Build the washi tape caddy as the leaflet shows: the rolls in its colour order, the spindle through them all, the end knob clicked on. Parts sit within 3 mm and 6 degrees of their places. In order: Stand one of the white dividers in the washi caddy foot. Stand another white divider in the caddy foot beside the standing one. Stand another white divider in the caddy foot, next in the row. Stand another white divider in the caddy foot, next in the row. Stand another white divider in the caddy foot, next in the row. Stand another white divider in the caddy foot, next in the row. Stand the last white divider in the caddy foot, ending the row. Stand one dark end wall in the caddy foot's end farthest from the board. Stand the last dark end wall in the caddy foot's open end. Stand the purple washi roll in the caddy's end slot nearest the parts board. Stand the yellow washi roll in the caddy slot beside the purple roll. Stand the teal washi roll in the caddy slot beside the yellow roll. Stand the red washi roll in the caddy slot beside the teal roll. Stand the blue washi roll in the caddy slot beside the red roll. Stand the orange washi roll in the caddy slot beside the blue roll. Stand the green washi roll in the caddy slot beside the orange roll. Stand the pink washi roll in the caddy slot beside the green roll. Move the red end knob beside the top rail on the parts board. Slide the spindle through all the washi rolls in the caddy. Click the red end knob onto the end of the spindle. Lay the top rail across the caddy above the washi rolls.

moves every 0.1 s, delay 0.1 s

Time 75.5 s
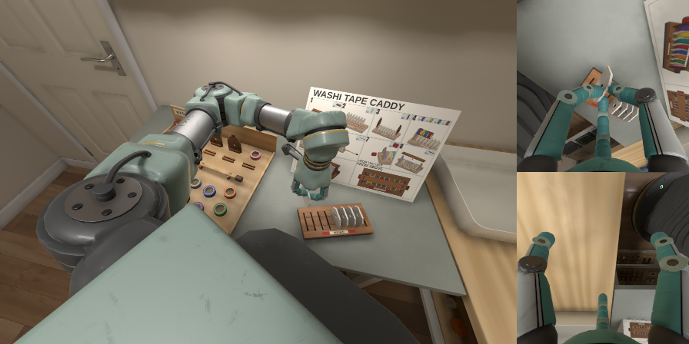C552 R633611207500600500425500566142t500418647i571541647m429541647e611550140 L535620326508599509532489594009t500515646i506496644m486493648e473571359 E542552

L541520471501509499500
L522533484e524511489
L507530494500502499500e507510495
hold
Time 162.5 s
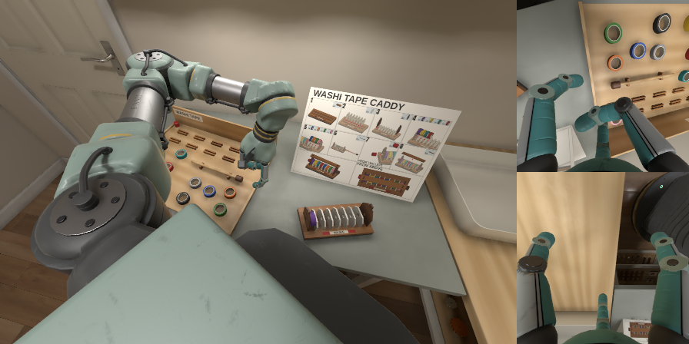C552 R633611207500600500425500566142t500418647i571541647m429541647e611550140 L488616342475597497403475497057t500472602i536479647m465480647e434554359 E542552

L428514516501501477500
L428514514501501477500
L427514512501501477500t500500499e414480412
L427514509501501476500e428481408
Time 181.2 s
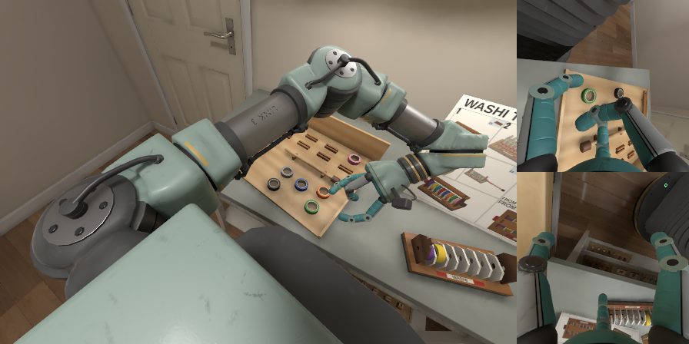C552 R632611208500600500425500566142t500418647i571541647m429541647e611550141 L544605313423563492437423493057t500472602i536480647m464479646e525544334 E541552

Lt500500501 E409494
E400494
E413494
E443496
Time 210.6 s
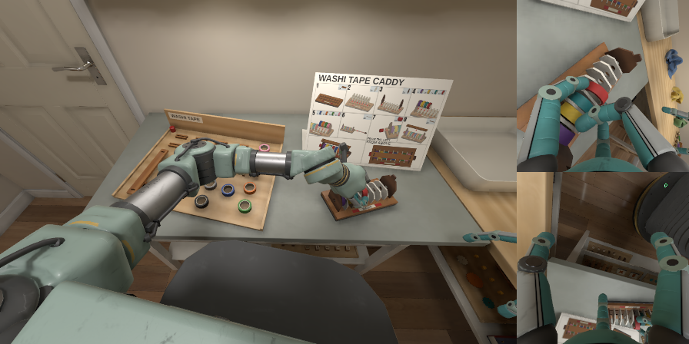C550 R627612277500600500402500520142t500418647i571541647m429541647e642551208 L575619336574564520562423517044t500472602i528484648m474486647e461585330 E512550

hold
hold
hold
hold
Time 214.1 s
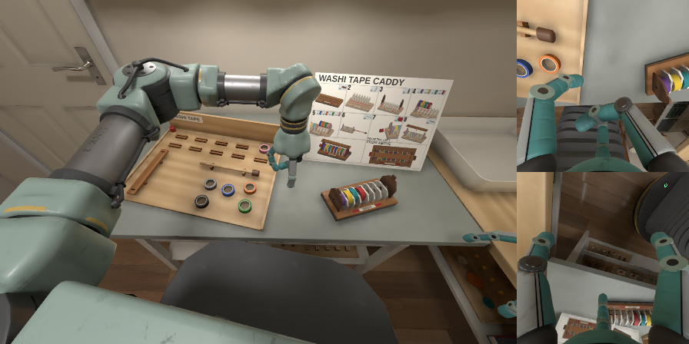C550 R627612277500600500402500520142t500418647i571541647m429541647e642551208 L517608343501600492587503549057t500472602i535480647m465479647e446545338 E512550

L432507509485494529500t500500501
L434508508485494529500t500500501
L437510508486494527500
L444518507488494524500
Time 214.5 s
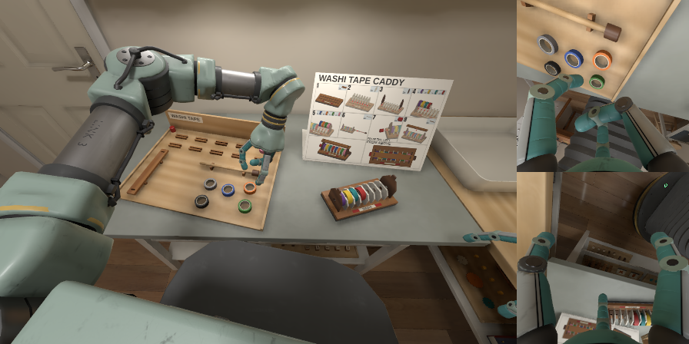C550 R627612277500600500402500520142t500418647i571541647m429541647e642551208 L494611345472592474577538551057t500472603i535480647m465479647e446540337 E512550

L453528506490495520500t500500499
L468539503494497514500
L482543501497499508500
L493533499
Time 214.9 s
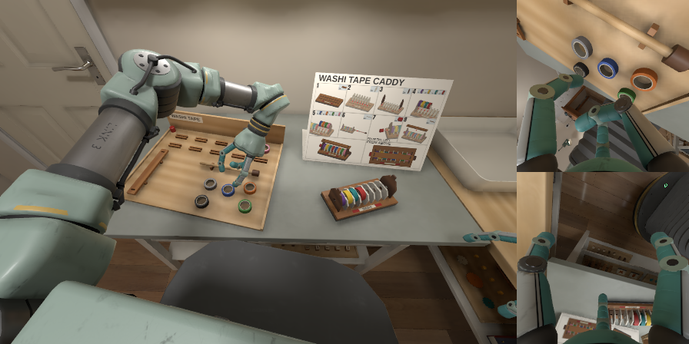C550 R627612277500600500402500520142t500418647i571541647m429541647e642551208 L478618347453579461562561550057t500472602i535480647m465479647e449543337 E512550

L497518499t500500501
hold
hold
Lt500500499
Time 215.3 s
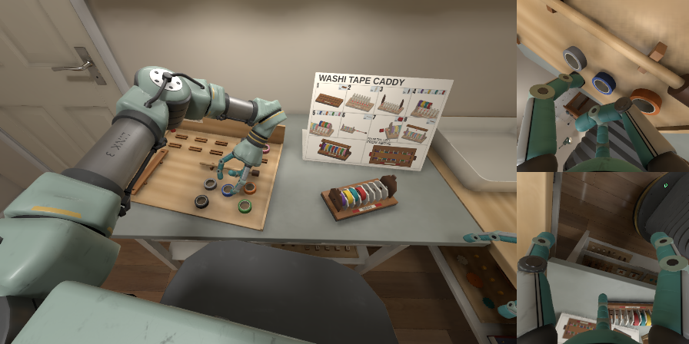C550 R627612277500600500402500520142t500418647i571541647m429541647e642551208 L477626347451578460560563549057t500472603i535480647m465479647e451549337 E512550

hold
hold
Lt500500501
L500500499t500500501
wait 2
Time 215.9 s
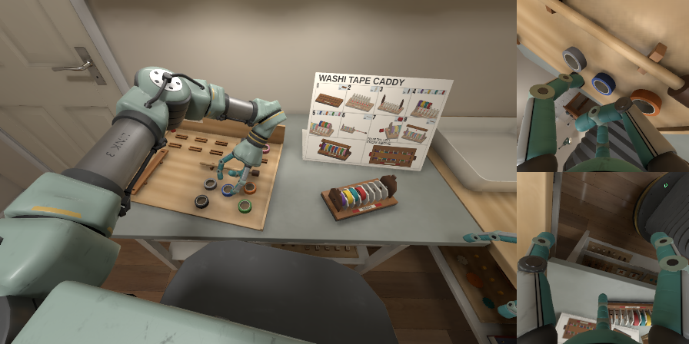C550 R627612277500600500402500520142t500418647i571541647m429541647e642551208 L477627347451578461560563549057t500472603i535480647m465479647e451549338 E512550

L499499499t500500499
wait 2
L498506499t500500501
L498513499t500500501e503516500
L499517498
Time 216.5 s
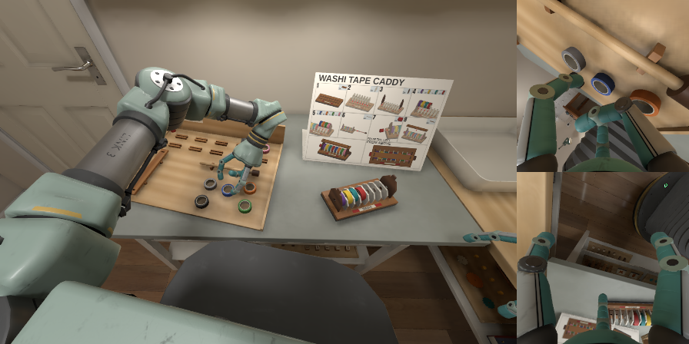C550 R627612277500600500402500520142t500418647i571541647m429541647e642551208 L477627347451578461560563549057t500472602i535480647m465479647e451550338 E512550

L499516498
L499511499t500500499
hold
hold
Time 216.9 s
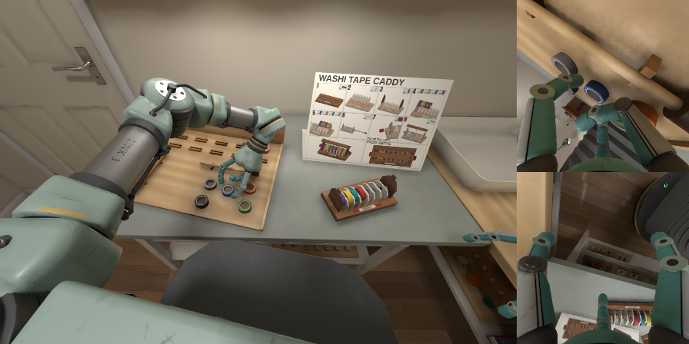C550 R627612277500600500402500520142t500418647i571541647m429541647e642551208 L477632347451578460560563549057t500472602i535480647m465479647e451555337 E512550

Lt500500501
Lt500500501
hold
Li497501500m503502500
Lt500500499
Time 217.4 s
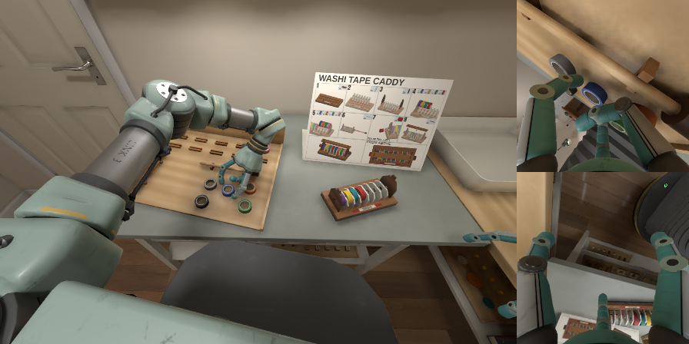C550 R627612277500600500402500520142t500418647i571541647m429541647e642551208 L477633347451578461560563549057t500472603i535480647m465479647e452555337 E512550

hold
Li498502500m503502500
Lt500500501i498502500
Lt500500501i498502500m503502500
Li497501500m503502500
Li497501500
Lt500500499i497501500m503502500
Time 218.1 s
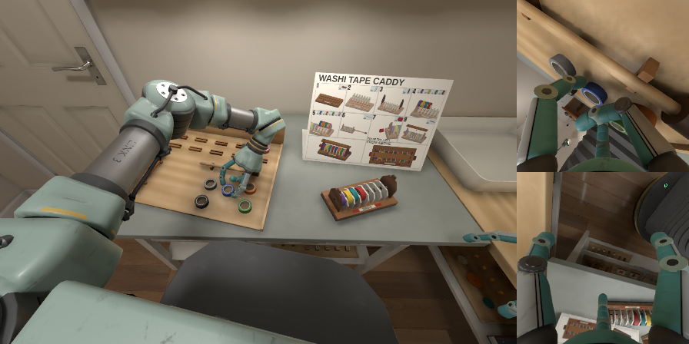C550 R627612277500600500402500520142t500418647i571541647m429541647e642551208 L477633347451578461560563549049t500472603i530482647m471483647e452555337 E512550

Li497502500m503502500
Lm503502500
Lt500500501i497502500m503502500
Lm504501500
hold
L499497499m505501499
L500486499500500499500t500500499i497501500m506501499
L505475498501501497500
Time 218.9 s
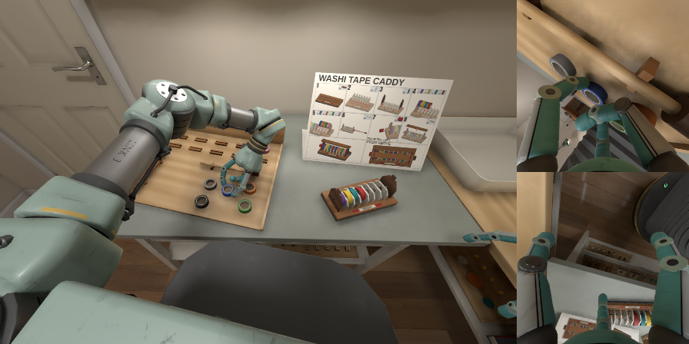C550 R627612277500600500402500520142t500418647i571541647m429541647e642551208 L477633347451578461560563549044t500471603i528484647m474485647e452555337 E512550

L522468496504502492500i495501499
L540468494507504487500
L555473492509506482500
L563479493510506480500
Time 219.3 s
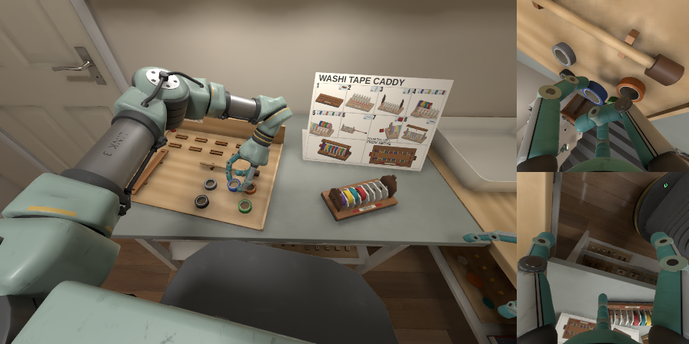C550 R627612277500600500402500520142t500418647i571541647m429541647e642551208 L485624346457584466567555550044t500471602i528485648m475485648e451549338 E512550

L567483494510507478500
L568485497511506478500
L568486502511507477500
L568486506511506478500
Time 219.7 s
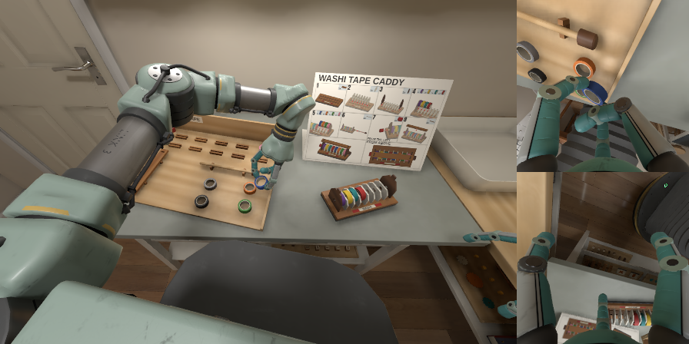C550 R627612277500600500402500520142t500418647i571541647m429541647e642551208 L507619345476595479581532550044t500471602i528485648m475485648e455547337 E512550

L567486512511506478500
L567486516511506478500
L567487516511506478500
L567487513511507478500e525514495
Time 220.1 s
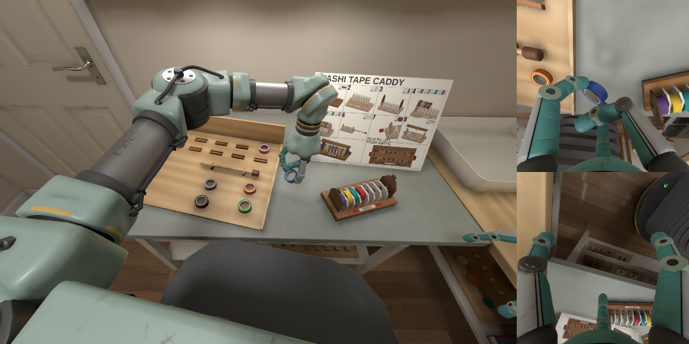C550 R627612277500600500402500520142t500418647i571541647m429541647e642551208 L529615350498600491589506546044t500471602i528485648m475485648e462548336 E512550

L567487505512507477500
L567487496512507477500
L565487484512506477500
L564487475511506478500
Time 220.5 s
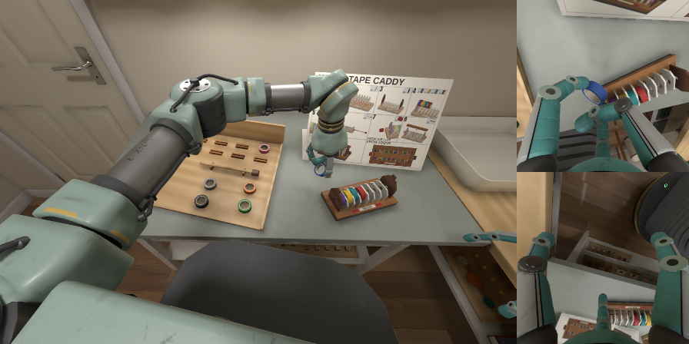C550 R627611277500600500402500520142t500418647i571541647m429541647e642551208 L552611352522598503590479538044t500471602i528485648m475485648e469552335 E512550

L563488468511506478500
L561490466511506479500
L553498469510506481500
L541507475508505485500
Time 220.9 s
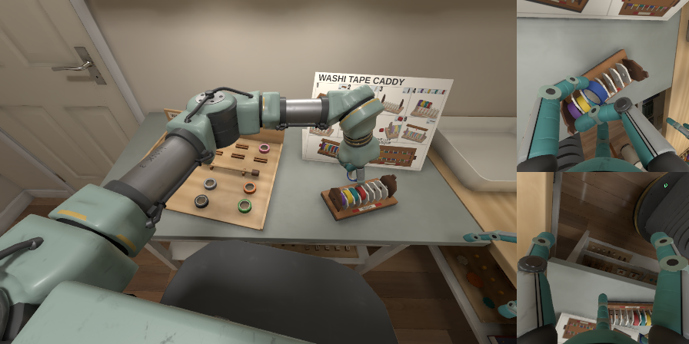C550 R627611277500600500402500520142t500418647i571541647m429541647e642551208 L573608343544589512585455528044t500472602i528485648m475485648e476557332 E512550

L525508484505503490500
L512505491
hold
hold
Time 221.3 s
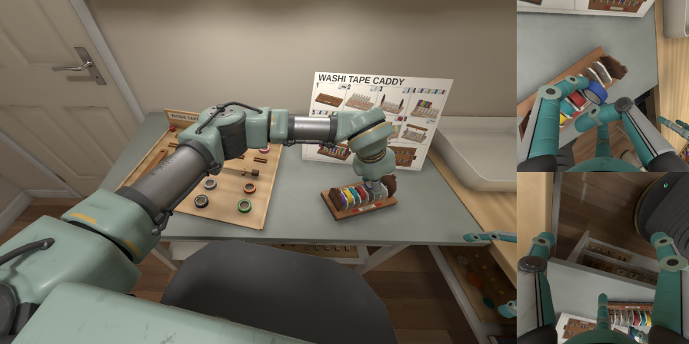C550 R627611277500600500402500520142t500418647i571541647m429541647e641551208 L582610339553583516580444522044t500471602i528485648m475485648e480563330 E512550

L499499499500500499500
hold
hold
hold
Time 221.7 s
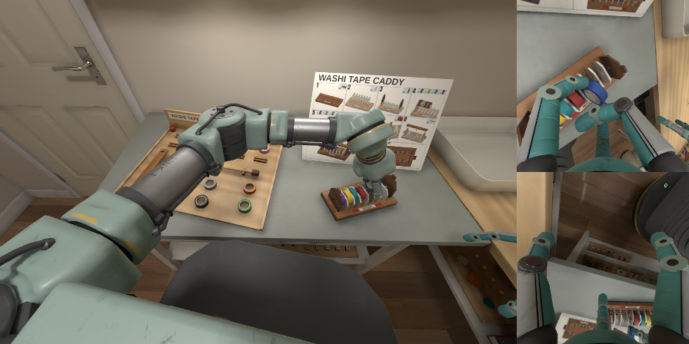C550 R627611277500600500402500520142t500418647i571541647m429541647e641551208 L582611338554583516580444522044t500471602i528485648m475485648e480564330 E512550

hold
L498504499
L498508499500499500500
L498508498
hold
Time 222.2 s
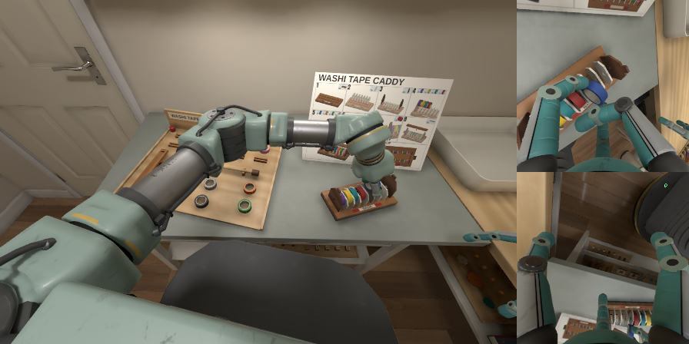C550 R627611277500600500402500520142t500418647i571541647m429541647e641551208 L582612338554583516579444523044t500471602i528485648m475485648e480565330 E512550

hold
hold
hold
L501498500
L503498500501499499500
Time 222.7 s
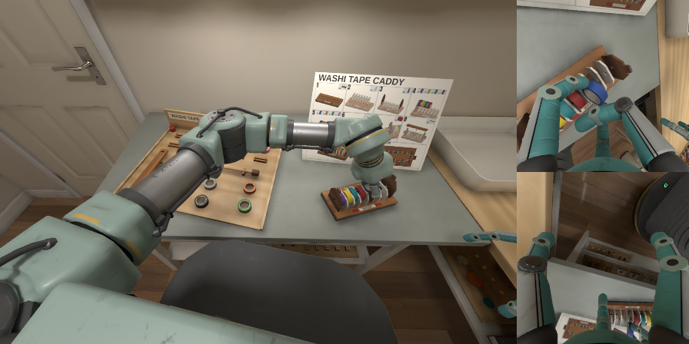C550 R627611277500600500402500520142t500418647i571541647m429541647e641551208 L582613338554583516579444523044t500471602i528485648m475485648e480565330 E512550

L503499501
L501501500
L497503499502500495500
L494505498503500490500
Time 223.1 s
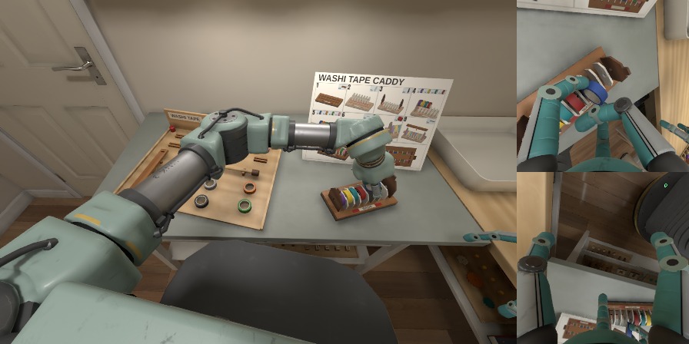C550 R627611277500600500402500520142t500418647i571541647m429541647e641551208 L583613339555582517579443523044t500472602i528485648m475485648e480566330 E512550

L490508497504500484500e471538502
L489510496505500481500
L489512496504500484500
L492512497503500489500
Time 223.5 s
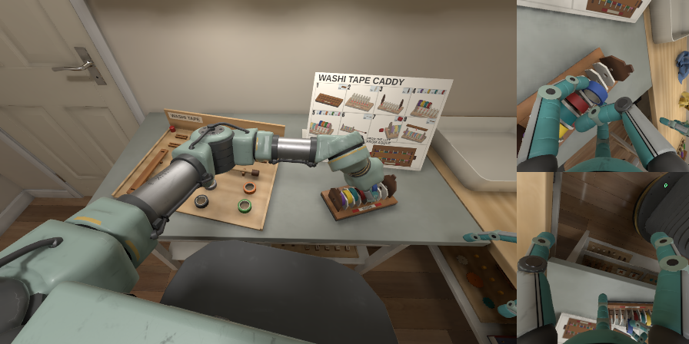C550 R627611277500600500402500520142t500418647i571541647m429541647e642551208 L581616338567571521569430520044t500471602i528485648m475485648e473575330 E512550

L495509498
L498505498
hold
hold
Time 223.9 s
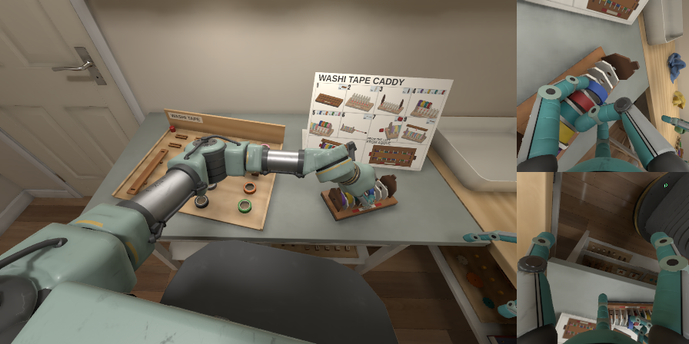C550 R627612277500600500402500520142t500418647i571541647m429541647e642551208 L580619338572566522564425519044t500471602i528485648m475485648e468583329 E512550

hold
hold
Lt500500501i503498500m497498500
Lm498499500
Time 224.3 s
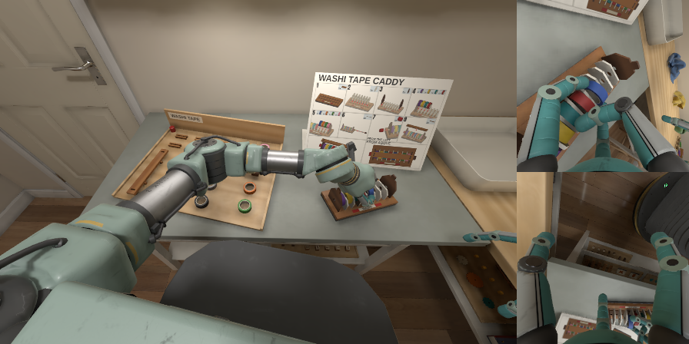C550 R627611277500600500402500520142t500418647i571541647m429541647e642551208 L580619338572566522564425519044t500471602i528485648m475485648e468583329 E512550

Lt500500499i503498500m498499499
Lt500500499i503498500m497499500
Li503498500m497498500
Lt500500501m497498500
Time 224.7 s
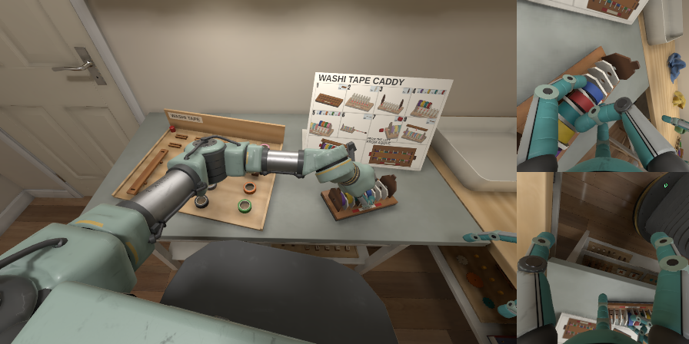C550 R627611277500600500402500520142t500418647i571541647m429541647e642551208 L580619338572566522564425519049t500471601i532482648m472484647e468583329 E512550

Li502498499
Lm498499499
Li502498499m498499499
Lt500500499m497498500
Lm496498500
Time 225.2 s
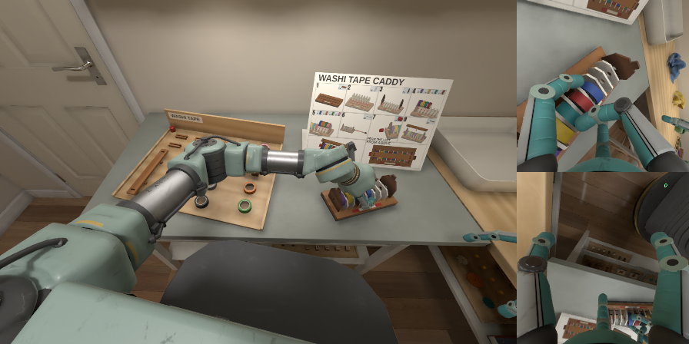C550 R627611277500600500402500520142t500418647i571541647m429541647e642551208 L580619338572566522564425519054t500471603i535480647m469482646e468583329 E512550

Lm496498500
Lt500500501
hold
L499490499
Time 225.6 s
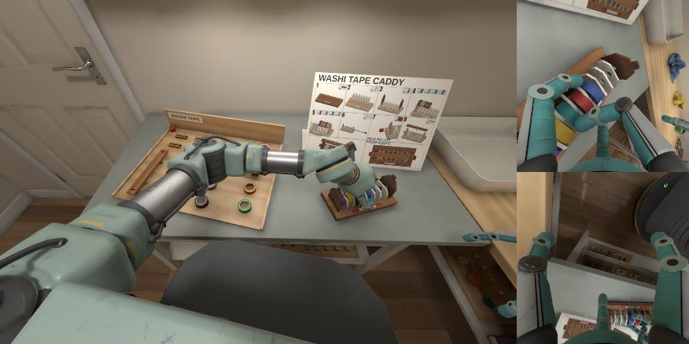C550 R627611277500600500402500520142t500418647i571541647m429541647e642551208 L580619338572566522564425519058t500471602i536479647m465480647e468583329 E512550

L499475500
L493465504499500502500t500500499
L483465511497499508500
L470475521494498515500
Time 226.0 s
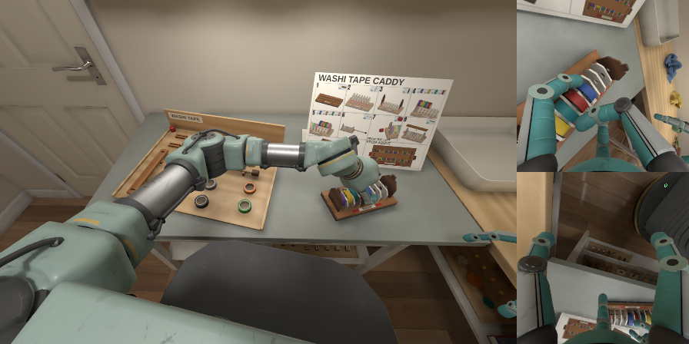C550 R627612277500600500402500520142t500418647i571541647m429541647e642551208 L579613338571567521564426519058t500471602i536479647m464480647e468579331 E512550

L459486529491498521500
L451496534489497525500t500500501
L445501534488497528500
L441503528487497530500
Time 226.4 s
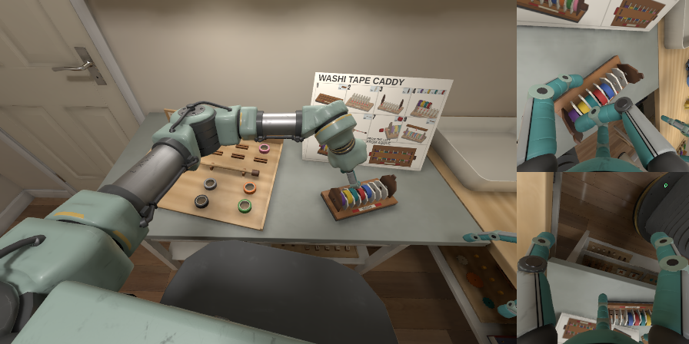C550 R627611277500600500402500520142t500418647i571541647m429541647e642551208 L566609348553583516578444527058t500471602i536479647m464480647e465566335 E512550

L438504517487497531500t500500499
L436505504487496531500
L436505491487496531500
L435506484488496531500t500500501
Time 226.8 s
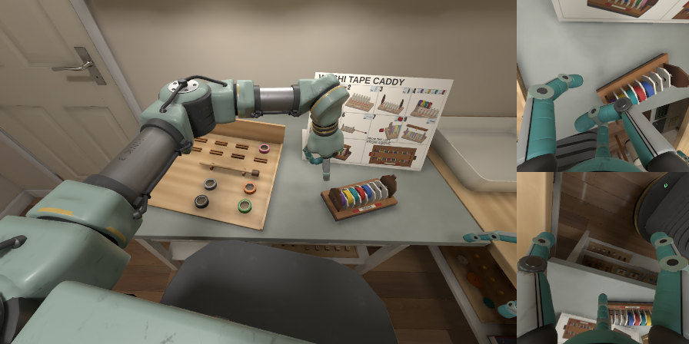C550 R627612277500600500402500520142t500418647i571541647m429541647e642551208 L546612352522597504590478536058t500471602i536479647m464480647e464553336 E512550

L435506482488496531500
L434507485487496531500
L434508491487496532500
L435509497487496532500t500500499
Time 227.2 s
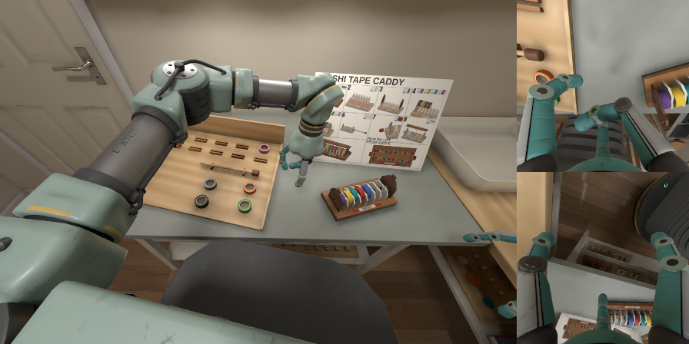C550 R627611277500600500402500520142t500418647i571541647m429541647e642551208 L525615347489599491590514541058t500471603i536479647m464480647e463546336 E512550

L438509502488497531500t500501499
L443509505488497528500
L448509506489497526500
L457516505491497521500t500500501
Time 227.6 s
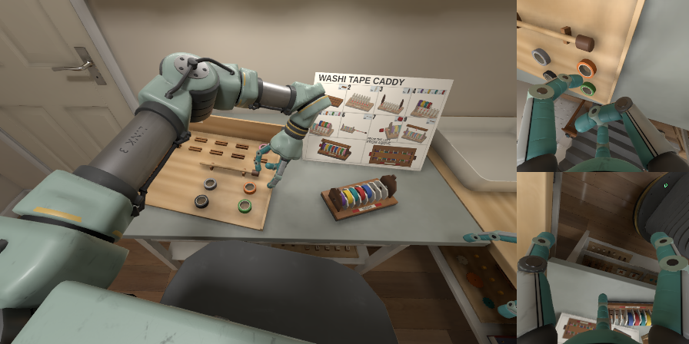C550 R627611277500600500402500520142t500418647i571541647m429541647e642551208 L504617347459588476579548540058t500472602i536479647m464480647e466543335 E512550

L470526503494498515500
L482529501
L491520500t500500499
hold
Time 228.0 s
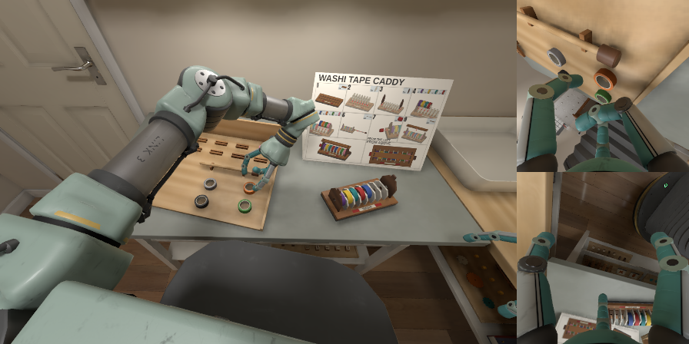C550 R627611277500600500402500520142t500418647i571541647m429541647e642551208 L495625348446578469569562537058t500472603i536479647m464480647e471548334 E512550

L498502499
hold
L499500499t500500501
L499501499
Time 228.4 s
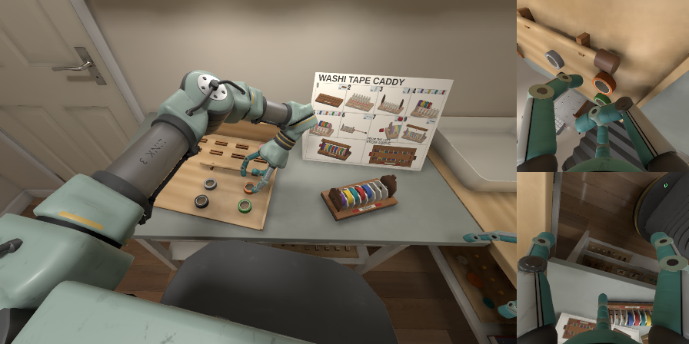C550 R627611277500600500402500520142t500418647i571541647m429541647e642551208 L494626348445578469568563537058t500472602i536479647m464480647e471550334 E512550

L500507499500500501500
L500514499t500500499
L500518499
L499518499
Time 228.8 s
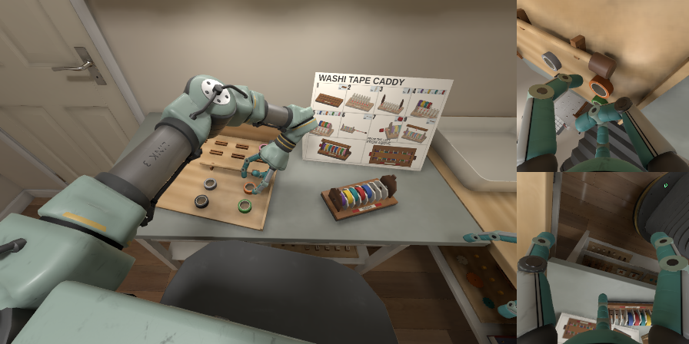C550 R627611277500600500402500520142t500418647i571541647m429541647e642551208 L495629348445577469568563537058t500472602i536479647m464480647e473551334 E512550

L499512499501500500500t500500501
L498506499
hold
hold
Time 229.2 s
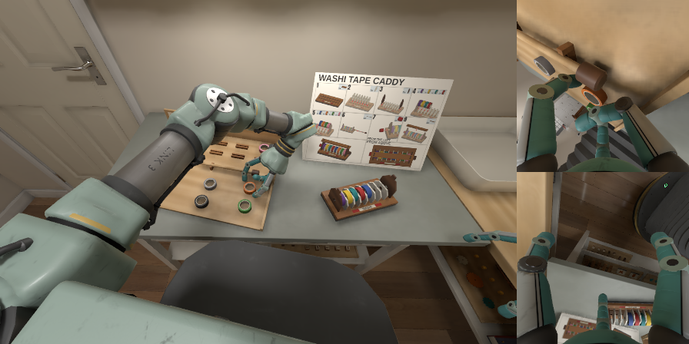C550 R627611277500600500402500520142t500418647i571541647m429541647e642551208 L495633349445578470568563538058t500472603i536479647m464480647e474555333 E512550

Lt500500499
hold
Li498501501m502501501
hold
Lt500500501m503501501
Li497502500m503502500
Li496502500m504502500
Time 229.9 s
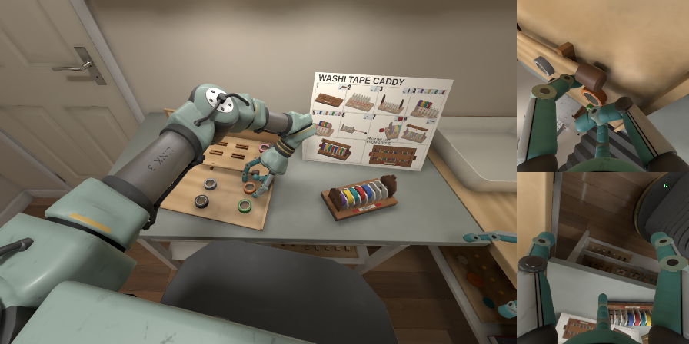C550 R627611277500600500402500520142t500418647i571541647m429541647e642551208 L495634349445578470568563538055t500472602i534480647m466481648e474555333 E512550

Lt500500499m504502500
Li497502500m504502500
Li497502500m504502500
Lt500500501i497502500m504502500
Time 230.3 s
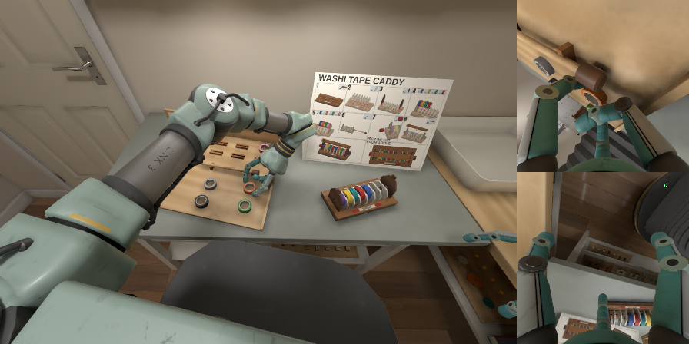C550 R627611277500600500402500520142t500418647i571541647m429541647e642551208 L495634349445578470568563538049t500472602i530482647m471483647e473555333 E512550

Li496502500m504502500
Li496502500m504503499
Li496502499m504503499
Lt500500499i495503499m504504499
hold
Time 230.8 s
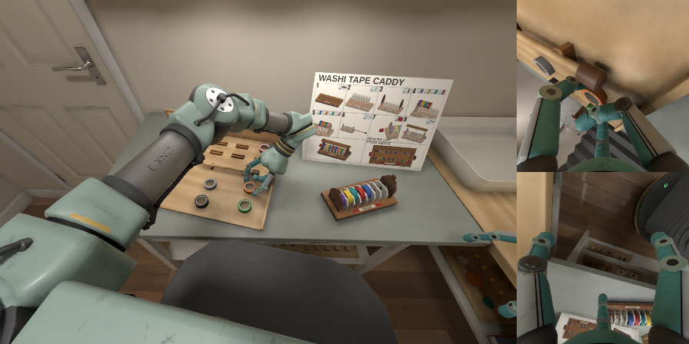C550 R627611277500600500402500520142t500418647i571541647m429541647e642551208 L495633349445578470568563538045t500472603i527484648m473484648e474555333 E512550

hold
Li495502499m504503499
L499497499t500500501i494501499
L500487499
L504476500501501498500
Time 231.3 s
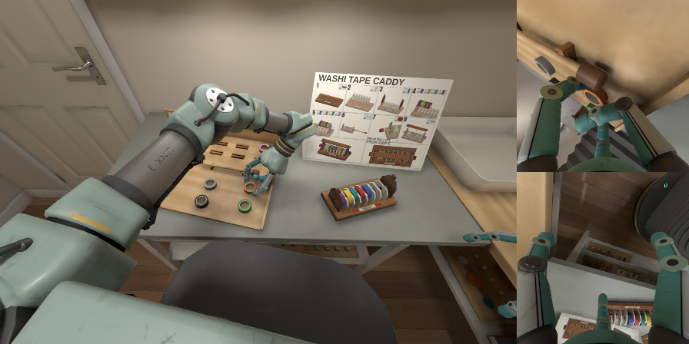C550 R627611277500600500402500520142t500418647i571541647m429541647e642551208 L495633349445578470568563538044t500472602i526485647m472486648e474555333 E512550

L519468506503501493500t500500499i494500499
L535467512505502487500
L550473517507503482500
L557479519508504479500t500500501
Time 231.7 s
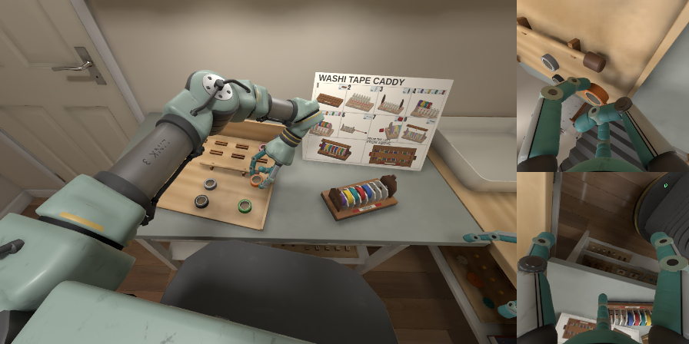C550 R627611277500600500402500520142t500418647i571541647m429541647e642551208 L502624351451583473573556539043t500472602i526485648m472487648e474549333 E512550

L560483518509504478500e519502493
L560484517510503477500e516504494
L559485512510503477500e515503495
L558486508510503477500
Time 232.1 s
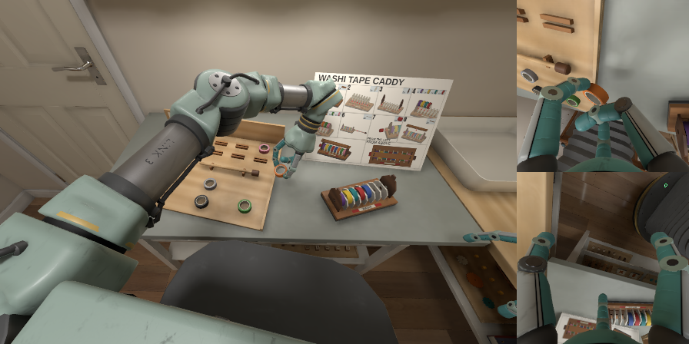C550 R627612277500600500402500520142t500418647i571541647m429541647e641551208 L522619358471594484586533540043t500472603i526485648m472487648e479548331 E512550

L558486502509504477500
L559486497509504477500
L558487492509504476500
L558486489509503476500
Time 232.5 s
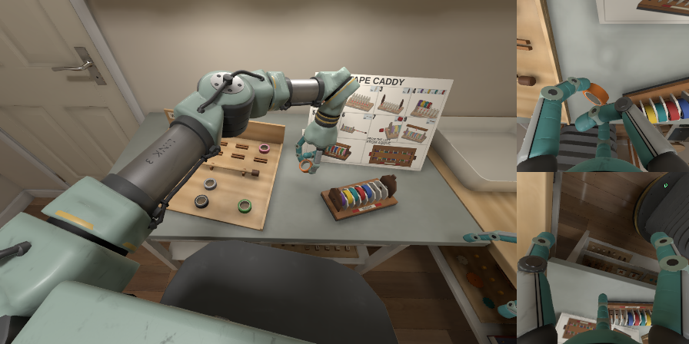C550 R627611277500600500402500520142t500418647i571541647m429541647e641551208 L542616359495600494592507538043t500472603i526485648m472487648e482548330 E512550

L557486484509503476500
L557486480509504477500
L556487474510504477500
L556487469510504477500
